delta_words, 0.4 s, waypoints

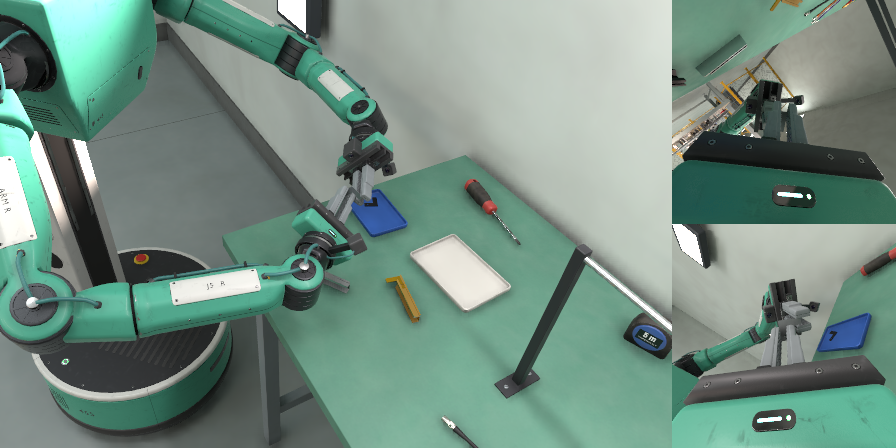R 52 646 783, 35 -11 93, 72 67 -19, 9. L 85 652 795, -7 16 -98, 65 -74 -17, 9. Camera 793, 4 67 74, 100 -6 0

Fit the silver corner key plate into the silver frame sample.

R right 0 tipaway 0 open 15 L right 0 tipaway 0 close 9
